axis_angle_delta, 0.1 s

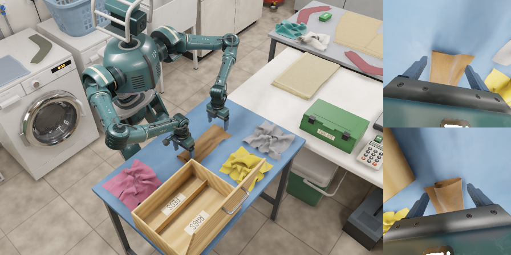R 402 -74 852, 3 1 -100, -100 2 -3, 93. L 406 181 852, 4 -1 -100, 100 -1 4, 92. Base. Camera 1140 -798 2084, -48 51 -72, 75 66 -4

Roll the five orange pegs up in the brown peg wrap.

right position: 0.6 0.2 -0.1; gripper: 7.1
left position: 0.5 -0.2 -0.1; gripper: 8.6
base: 0.0 0.0 0.0
